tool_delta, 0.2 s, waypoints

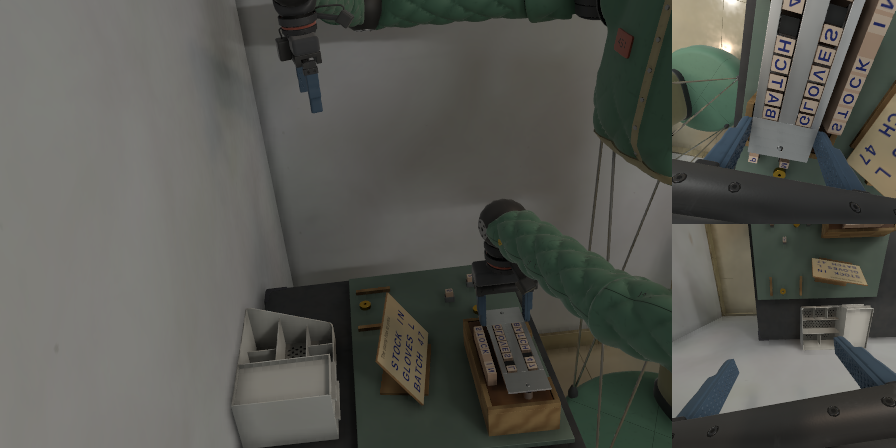R -107 433 1212, 0 100 0, 22 0 -98, 110. L 211 850 1019, 0 100 1, -100 0 -1, 71. Camera 961, -7 51 86, 99 13 0

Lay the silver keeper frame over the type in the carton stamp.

R500500500 L500500501500500500490
